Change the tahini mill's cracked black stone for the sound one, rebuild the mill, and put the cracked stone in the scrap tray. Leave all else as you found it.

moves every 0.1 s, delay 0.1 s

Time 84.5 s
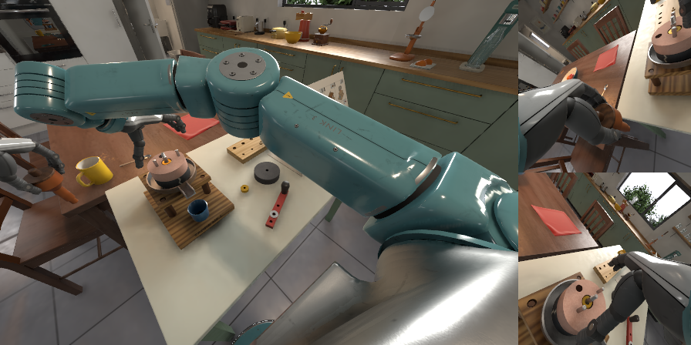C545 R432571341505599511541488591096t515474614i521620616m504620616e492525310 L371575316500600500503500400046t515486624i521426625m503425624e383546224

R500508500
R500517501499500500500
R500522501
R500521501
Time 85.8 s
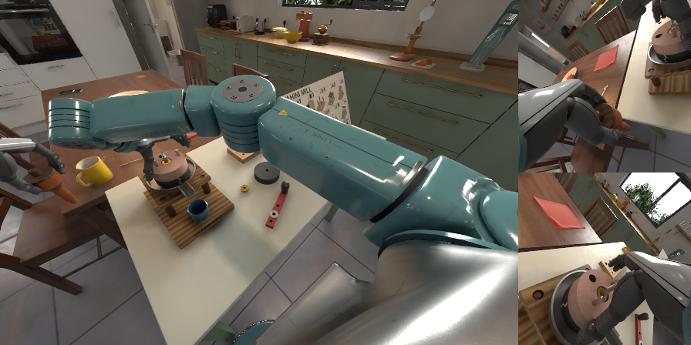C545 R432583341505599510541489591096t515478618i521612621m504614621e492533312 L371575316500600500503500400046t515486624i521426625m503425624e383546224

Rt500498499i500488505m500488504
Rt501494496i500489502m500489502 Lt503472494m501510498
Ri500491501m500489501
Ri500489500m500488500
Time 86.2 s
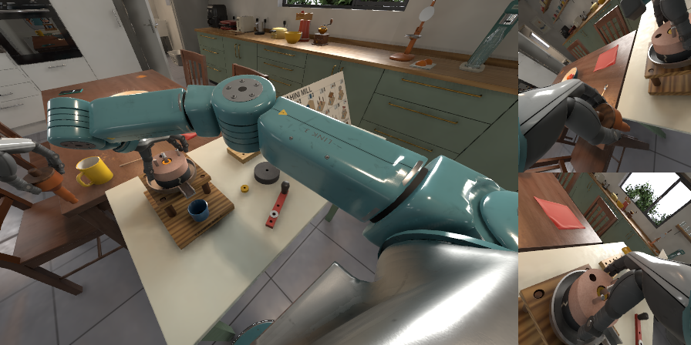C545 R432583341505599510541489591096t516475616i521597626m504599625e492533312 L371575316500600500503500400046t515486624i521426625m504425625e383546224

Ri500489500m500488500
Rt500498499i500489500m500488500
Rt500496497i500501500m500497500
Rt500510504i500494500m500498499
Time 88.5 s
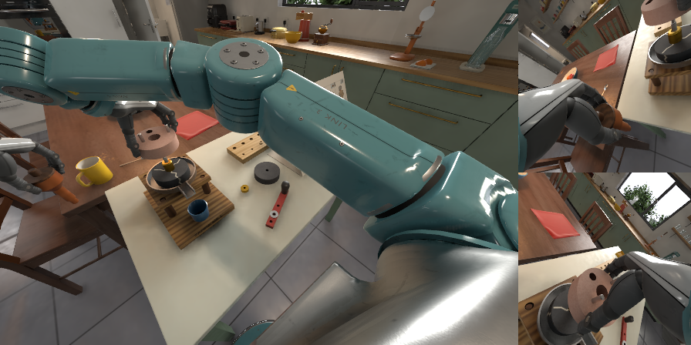C545 R433557340505599510541489591093t517484621i522592625m504592626e493519309 L372575316500600500503500400046t515486624i521426625m504425625e384546224

R532489469t495528503i499461494e530472517 Le500501500
R540500463500500500500e534471516
R542505461e532471510
R540515463e524474503
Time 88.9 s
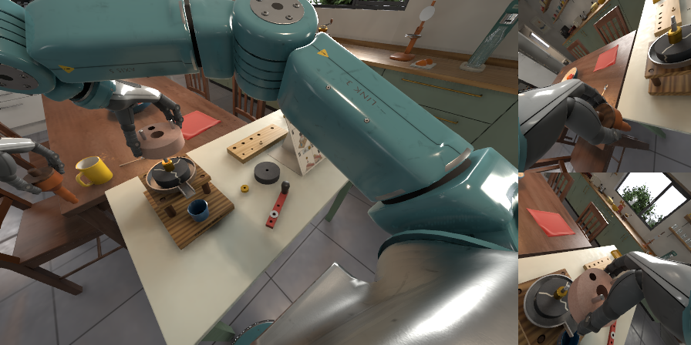C545 R445555328504599511540489591093t517484621i522592625m504592626e505507315 L372575316500600500502500400046t515486624i521426625m504425625e383546224

R536526466e516477497
R530538471e507481492
R526544475i498460493m500473496e499490492
R523548478e493503497
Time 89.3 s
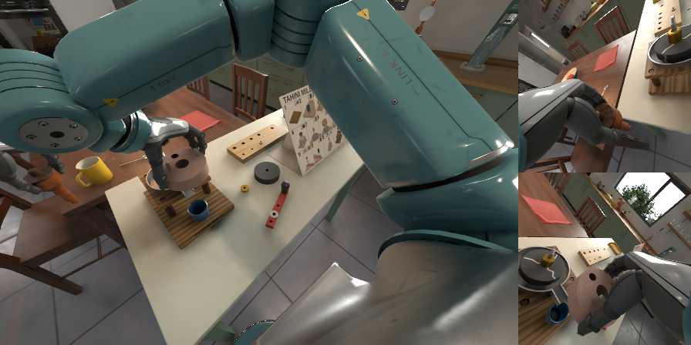C545 R460571313504599511540489591093t517484621i522592625m504592626e509500313 L371575316500600500503500400046t515486624i521426625m504425625e383546224

R521548480
R521548480
R521548480e486529507
R520548480
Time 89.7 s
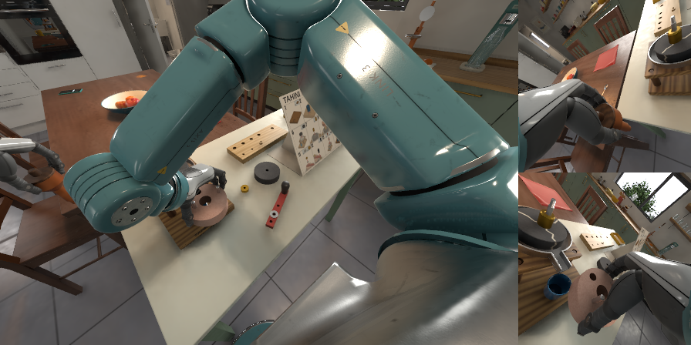C545 R470592305504599510541489591093t517484621i522592625m504592626e504509314 L372575316500600500503500400046t515486624i521426625m504425625e383546224

R519547481
R516540484e488537505
R512533488e493538507
R506527494e496534505
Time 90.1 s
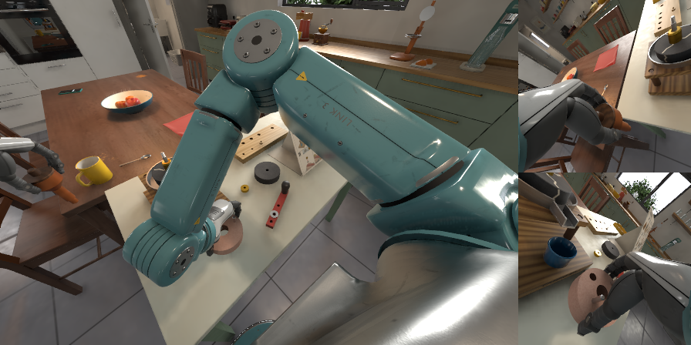C545 R476608299504599510541489591093t517484621i522592625m504592626e498524316 L371575316500600500503500400046t515486624i521426625m504425625e383546224

R502522498e499529505
R500512500e501519504
Re502507503
hold
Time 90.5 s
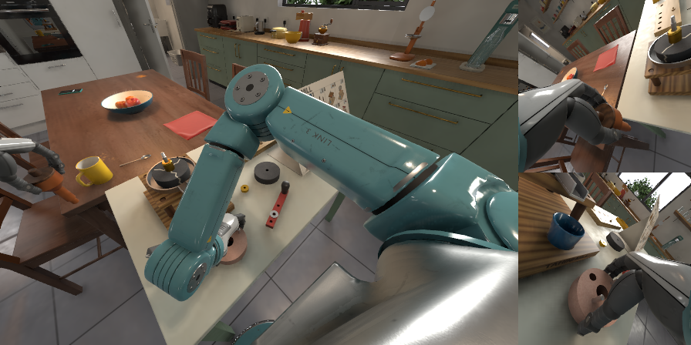C545 R477616298504599510541489591093t517484621i522592625m504592626e498532317 L372575316500600500503500400046t515486624i521426625m504425625e383546224

hold
R500499499
R500501499t497516503i499477499m501485499
R501502500t500501500i500498500m500498500
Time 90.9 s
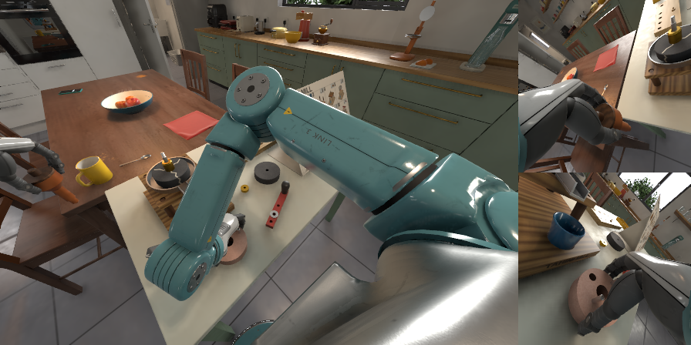C545 R477617298504599510541489591093t517484621i522592625m504592626e498533318 L372575316500600500503500400046t515486624i521426625m504425625e383546224

R501501500t500499499i500501500m500501500
Rt500498499i500501500m500501500
R500499500t499498499i500501500m500501500
R500498500t499498499i500502500m500502500
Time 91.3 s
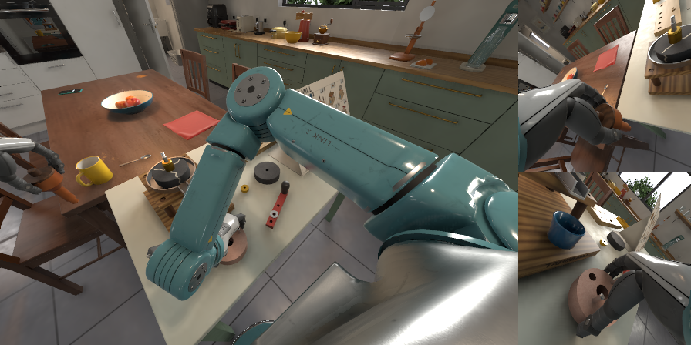C545 R477617298504599510541489591096t517481620i522594625m504594626e498533318 L372575316500600500503500400046t515486624i521426625m504425625e383546224

R500492500t499494496i500511499m500513499
R500481500t497490493i499520494m500519495
R498469501500499500500t499498498i499510498m500510498
R495458505500496500500t499497497i499508496m500508496
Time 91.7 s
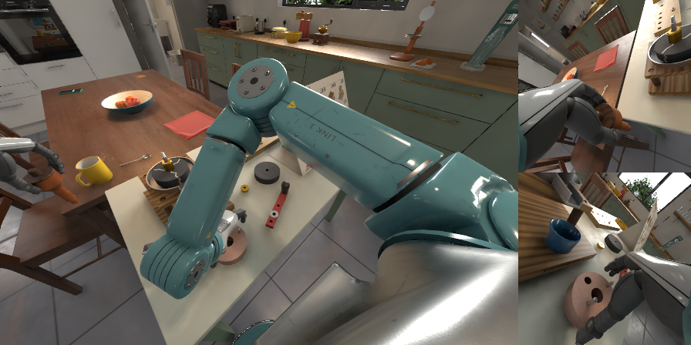C545 R477609298504599510540489591096t515473615i521610622m504610623e500527318 L372575316500600500503500400046t515486624i521426625m504425625e383546224

R490455510500491500500t500494494i500508494m500509494
R483461515500487500500i500510493m500511493
R479467518500484499500t500495497
R478469520500482500500t500500501
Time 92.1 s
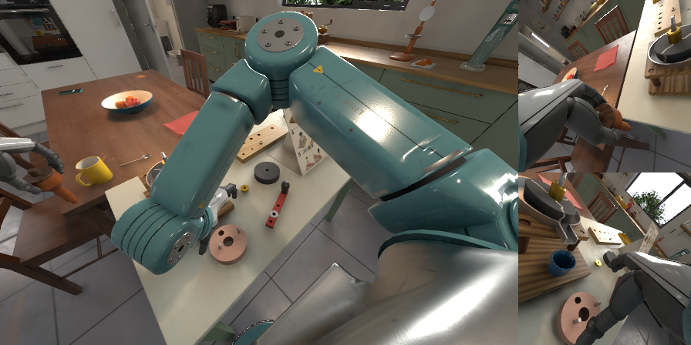C545 R470592304503599510524489597096t515467610i521619616m504619617e507515320 L372575316500600500503500400046t515486624i521426625m504425625e383546224

R478470520500482500500t500502502
R478470520500482500500t500503503
R478471520500482500500t500504503e520482502
R478472520500482501500
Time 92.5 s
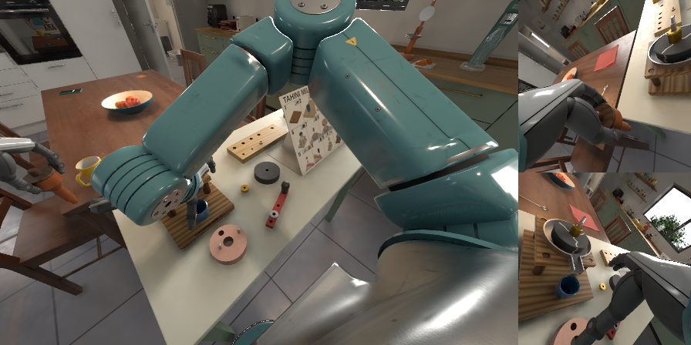C545 R459578313500599511494489599096t515471614i521620615m504621617e516508321 L371575316500600500503500400046t515486624i521426625m504425625e383546224

R477474521501482501500t500503501
R475479522501482500500
R473484524500482500500
R472490525500482501500
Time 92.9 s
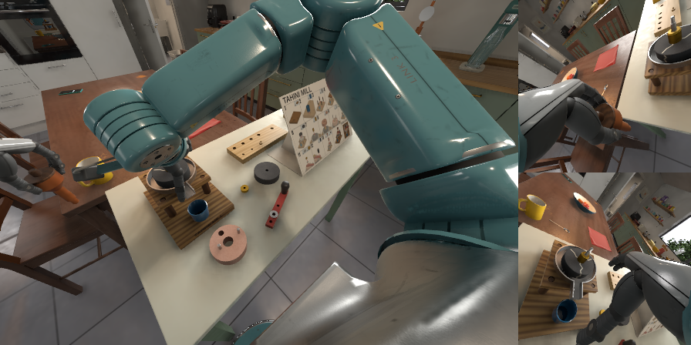C545 R450571322497599510472489595096t515474615i521620615m504621617e522505323 L371575316500600500503500400046t515486624i521426625m504425625e384546224

R471495527500482501500
R469499528500481500500
R469500528500482500500
R470502527500482501500
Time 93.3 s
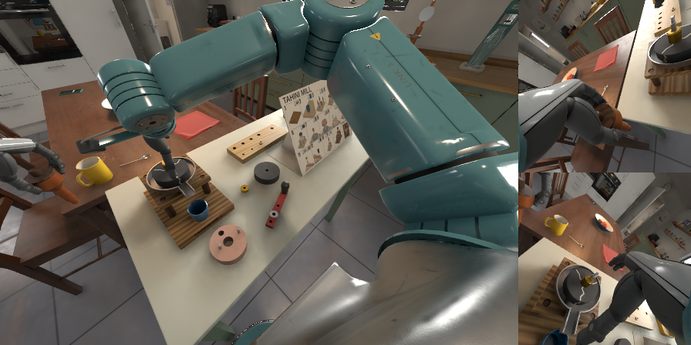C545 R437569333495599509447490584096t515474615i521620615m504621617e523510326 L371575316500600500503500400046t515486624i521426625m504425625e383546224

R474508522500482501500
R482519516500482501500
R490526508500484501500
R496526503500487501500
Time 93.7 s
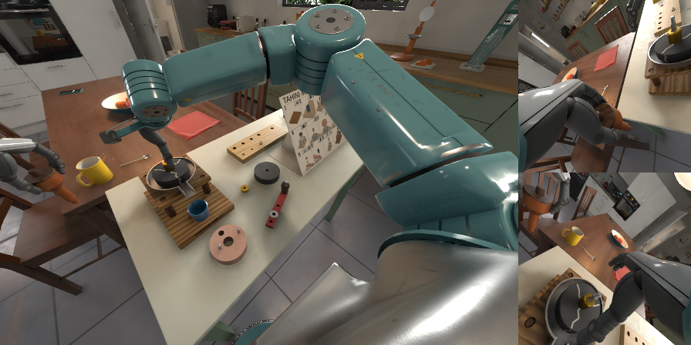C545 R428577340492599507426489567096t515474615i521620615m504621617e522518329 L371575316500600500503500400046t515486624i521426625m504425625e383546224

R499519500500491500500
R501510500
Lt501472494
hold
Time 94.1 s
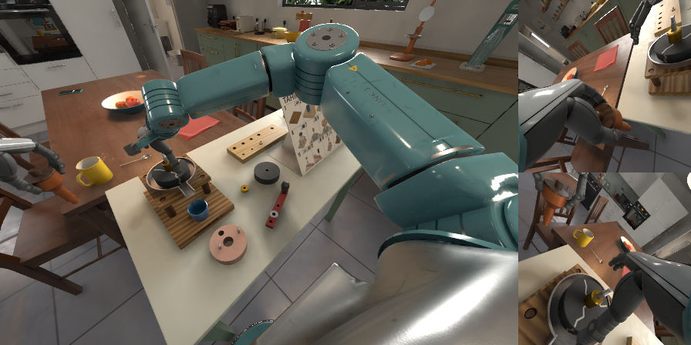C545 R428580340492599507423489562096t515474615i521620615m504621617e523521330 L371575316500600500503500400046t515486624i521426625m504425625e383546224

hold
hold
R500510499
R500521498500501501500
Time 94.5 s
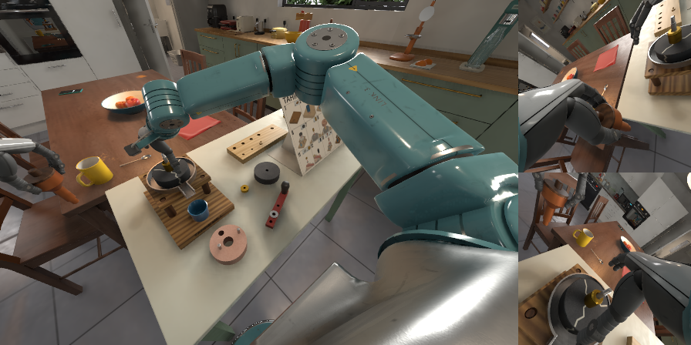C545 R428582340492599507423489563096t515474615i521620615m504621617e523521330 L371575316500600500503500400046t515486624i521426625m504425625e383546225

R500525499
R500521500e497508501
R500513500
hold
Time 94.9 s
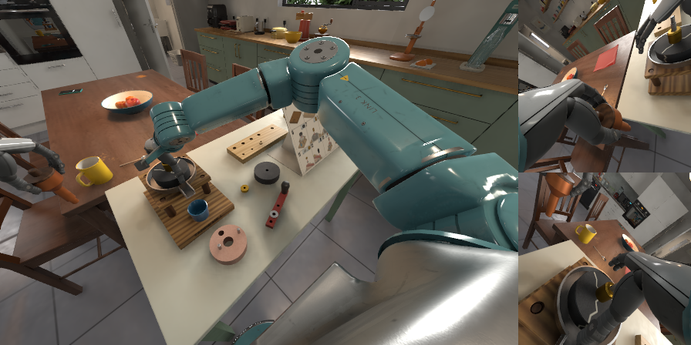C545 R429590340491599507423488563096t515474615i521620615m504621617e522525330 L372575316500600500503500400046t515486624i521426625m504425625e384546224

hold
Rt500502502i500498502m500497502
Rt500508506i500492506m500491506
Rt500512508i500488508m500488508
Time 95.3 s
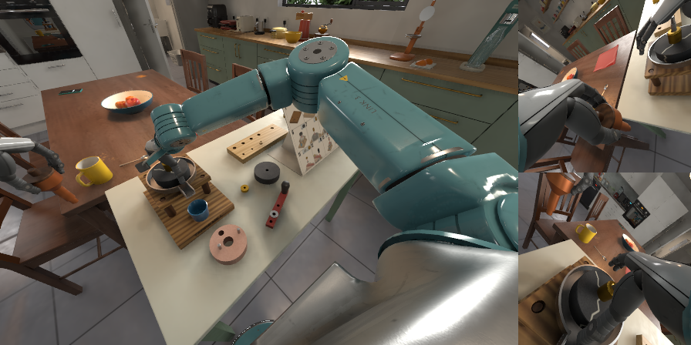C545 R428590340491599507423488563096t515476617i521618617m504618619e522525330 L372575316500600500503500400046t515486624i521426625m504425625e383546224

Ri500486508m500488507
Rt501498498i500485506m500487504
Rt501495495i500486503m500487501
Ri500490501m500488500
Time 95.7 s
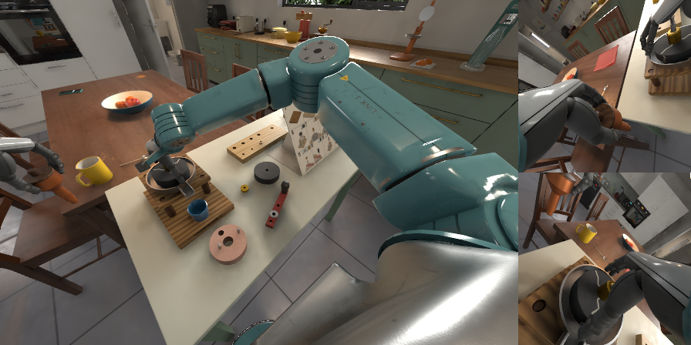C545 R429590340491599507423489563096t515477618i521600626m504602625e522525330 L372575316500600500503500400046t515486624i521426625m504425625e383546224

Rt500497497i500490500m500488500
Ri500489499m500487500
Ri500489500m500488500
Ri500501500m501500500 Lt503472494m501510497
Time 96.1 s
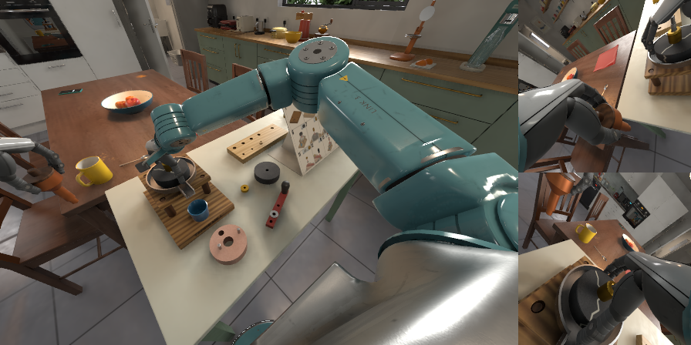C545 R428590340491599507423488563096t515474615i521588625m504589625e522525330 L372575316500600500503500400046t515486624i521426625m504425625e384546224

R500500499t500508504i500497501m500499500
Rt501522509i499487500m500494499
Rt502535510i499475498m500487498
Rt502534508i499474497m500485498
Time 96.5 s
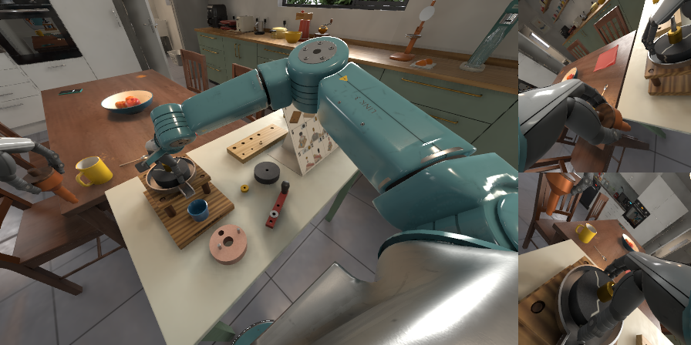C545 R428590340491599507423489563094t515481619i521589626m504590625e522525331 L372575316500600500503500400046t515486624i521426625m504425625e383546224

Ri499473497
Rt501530505i499471497m501483498
Rt499529504
Rt498528504
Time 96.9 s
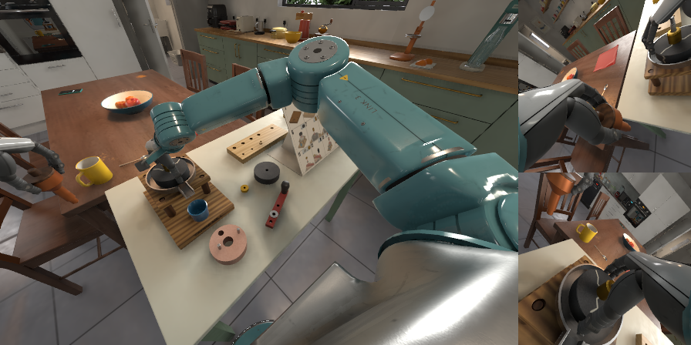C545 R429590340492599506423490563093t517483621i521591626m503591625e522525330 L372575316500600500503500400046t515486624i521426625m504425625e383546224

hold
R499501500
R501500500t497527504
R502494500
R501483500
R500471500t496526504i499469497
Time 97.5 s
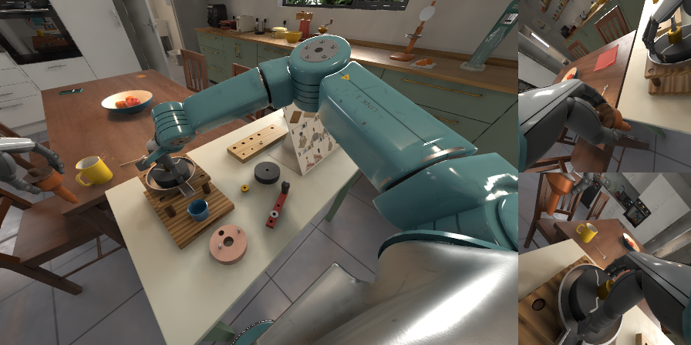C545 R430589340492599506423490563093t517484621i521591626m504591626e523523330 L372575316500600500503500400046t515486624i521426625m504425625e384546224

R500464499
R501462499
R500463500t496525504
R500464500
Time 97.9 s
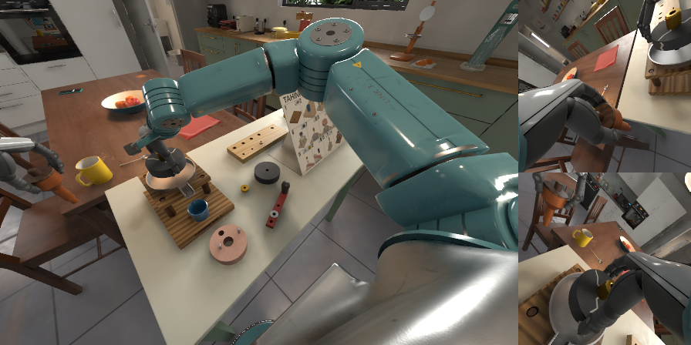C545 R429574340491599507423488563093t516483621i521591626m504591626e525517329 L372575316500600500503500400046t515486624i521426625m504425625e384546224

R500466500t495524504
R501465500
R501464500
R508469509
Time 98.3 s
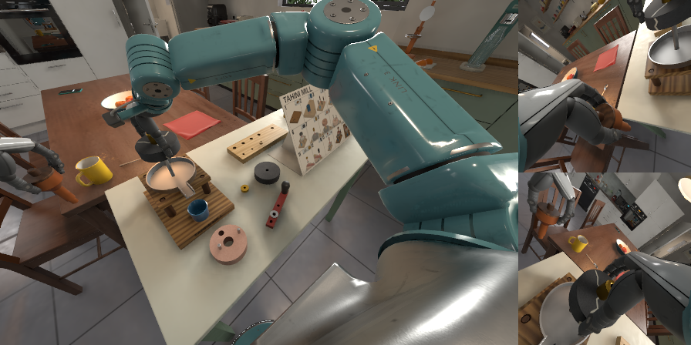C545 R430560340491599507423488563093t515483621i521591626m504591626e526511327 L372575316500600500503500400046t515486624i521426625m504425625e384546224

R520480524t496523504
R532490538e531502508
R536496542e533504508
R535504540t497522503e531509508
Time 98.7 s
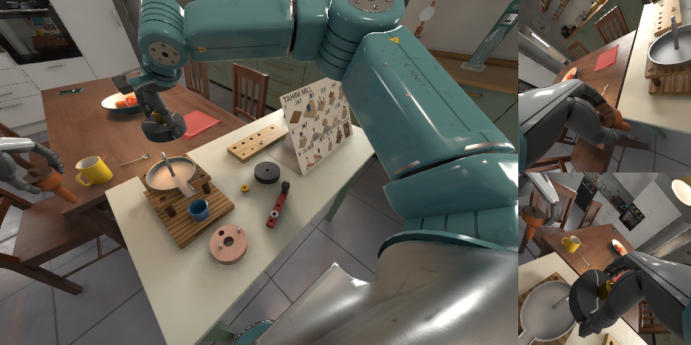C545 R439555351491599507423488563093t514483621i521591626m504591626e537511330 L372575316500600500503500400046t515486624i521426625m504425625e383546224

R532514537e527514508
R527527532e521519508
R520539524e515520507
R514548516e510522506
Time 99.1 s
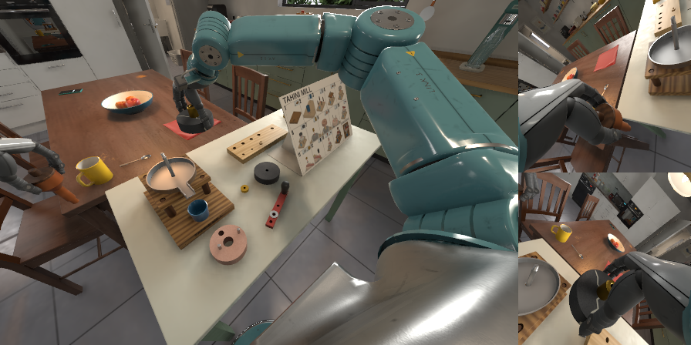C545 R451564366491599507423488563093t514484621i521591626m504592626e547519334 L371575316500600500503500400046t515486624i521426625m504425625e383546224

R509550510e506522505
R507550507e500523505
R507552507e500524504
R507553508e497525504
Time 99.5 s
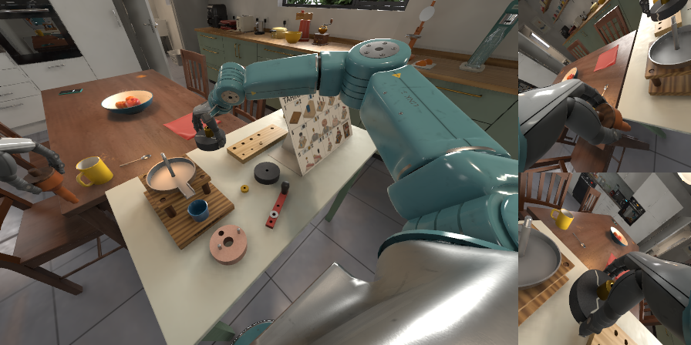C545 R455590372491599507423488563093t514484621i521591626m504592626e548529336 L371575316500600500503500400046t515486624i521426625m504425625e383546224

R507551508t499521503i499468496m501481498e496525503
R506545506e497522501
R505537504
R503528502
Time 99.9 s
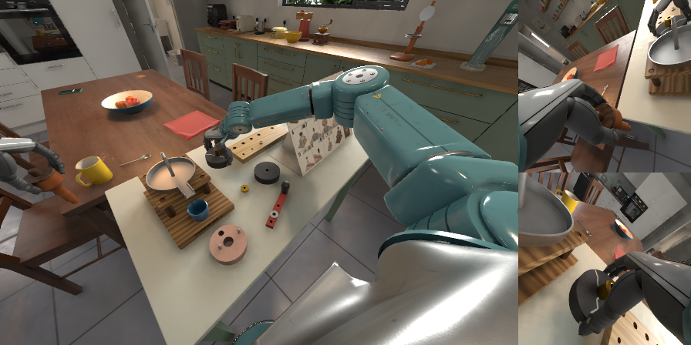C545 R458610375491599507423488563093t516484621i522591626m504591626e546539336 L371575316500600500503500400046t515486624i521426625m504425625e383546224

R501523500
R500514499
R500505499
hold
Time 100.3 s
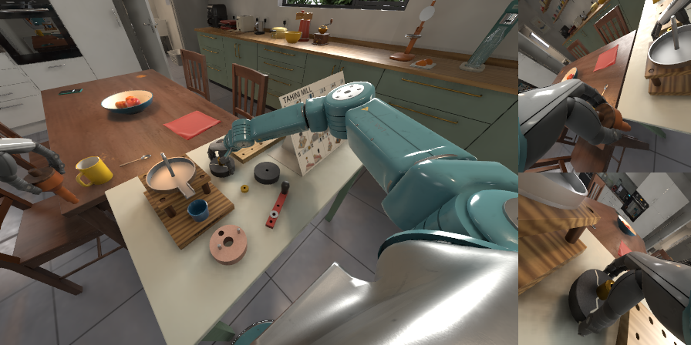C545 R458617375491599507423488563092t516484621i522591626m504591626e545543336 L371575316500600500503500400046t515486624i521426625m504425625e383546224

hold
R500503500t502517504i499476499m501486499
Rt499505501i500492500m500495500
Rt500499500i500501500m500501500
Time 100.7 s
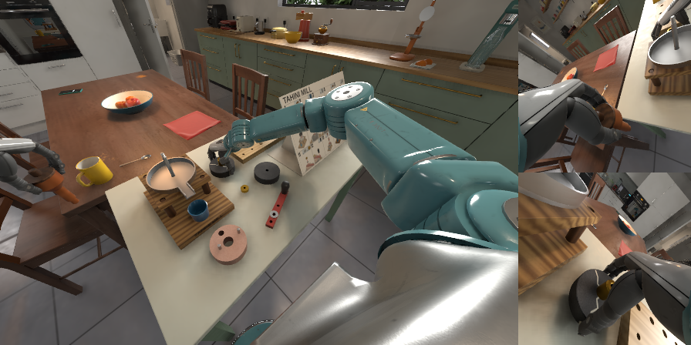C545 R458617375491599507423489563093t516483621i522591626m504592626e545543336 L371575316500600500503500400046t515486624i521426625m504425625e383546225

R500501500t499499499i500501500m500501500
R501500500t499499499i500502500m500502500
R501497500t500500499i500502500m500502500
R501487500t500496497i500507500m500507500
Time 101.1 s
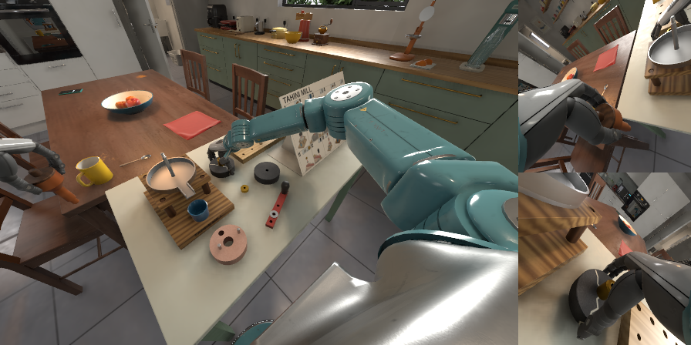C545 R458617375491599507423489563096t516481620i522594626m504594626e545543336 L371575316500600500503500400046t515486624i521426625m504425625e383546224

R500474500t500498499i499508500m500508500
R500463500500503500500t500495497i499515496m500516497
R504459500500508500500t498490493i499516492m500518493
R516473497500513500500t499488490i500517490m500518491
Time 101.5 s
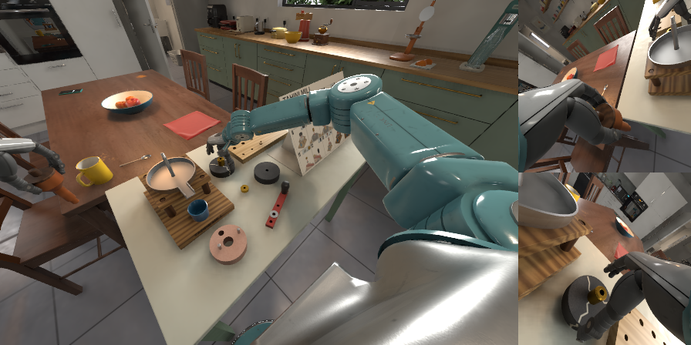C545 R459603375491599508427488567096t515475616i521609623m504610623e548537336 L371575316500600500502500400046t515486624i521426625m504425625e384546224

R528491495500516500500t500493494m500511493
R536503495500517500500t501498498i500506495
R539506494500517500500t500502502e526500497
R540508493499518500500t500503503
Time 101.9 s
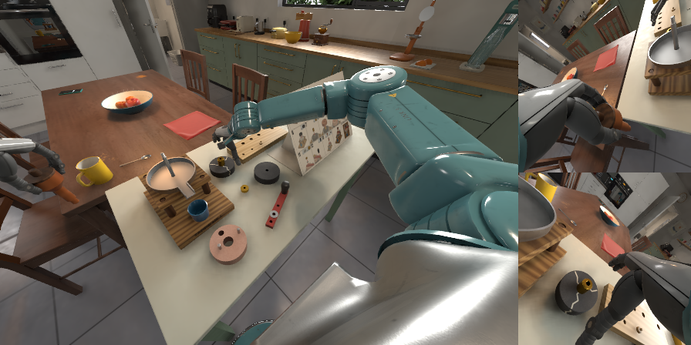C545 R473602373493599510445488583096t515468611i521620615m504621617e559536336 L371575316500600500502500400046t515486624i521426625m504425625e383546224

R539508494499518499500t500504503
R539508494499518499500t500505503
R539508494500518499500
R539507494500518500500
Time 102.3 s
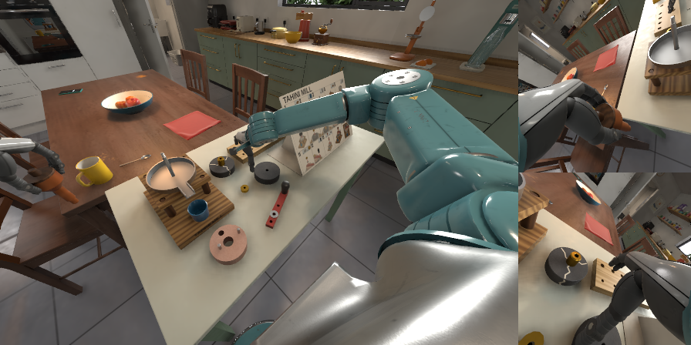C545 R487605370495599510466489593096t515472614i521620615m504621617e569537333 L372575316500600500503500400046t515486624i521426625m504425625e383546224

R537507494500517500500
R531506495500513499500
R523505496499510499500
R512502498
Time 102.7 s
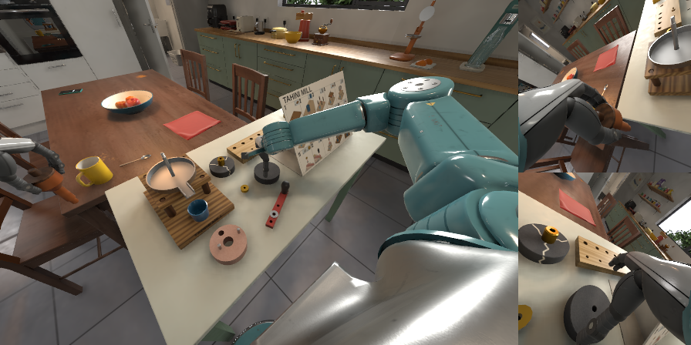C545 R503608368498599511489489599096t515474615i521620615m504621617e576539331 L372575316500600500503500400046t515486624i521426625m504425625e383546224

hold
hold
hold
hold
R500511501501500500500
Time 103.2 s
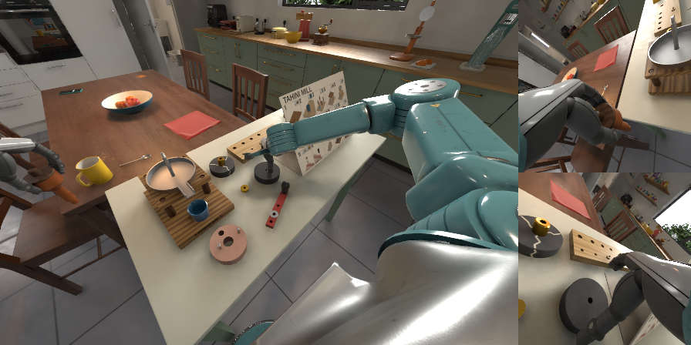C545 R504608368498599511490489599096t515474615i521620615m504621617e577539331 L372575316500600500503500400046t515486624i521426625m504425625e383546224

R499521501
R499525500
R500522500
R500513500 Lt504472494
